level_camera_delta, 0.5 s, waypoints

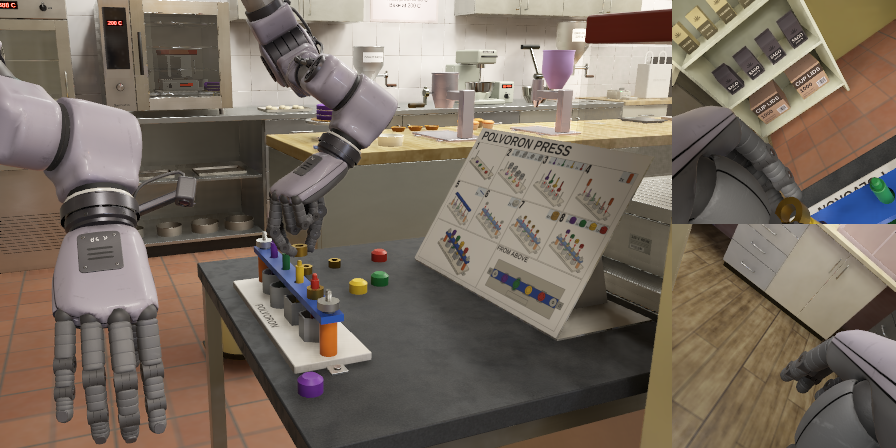R -171 273 496, 0 100 0, 36 0 -93, 96, tips 15 -12 123, 26 105 124, 5 106 125, -16 106 122, -40 102 103. L -57 267 900, 0 100 1, 90 0 44, 15, tips 15 -28 125, 21 -58 126, 5 -58 125, -12 -43 56, -28 -40 51. Base. Camera 397, 0 25 97, 100 0 0

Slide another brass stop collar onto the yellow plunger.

R500500500 L500512500502500501485t502484496i499511496m500505499r500500500l500500500 B500500500
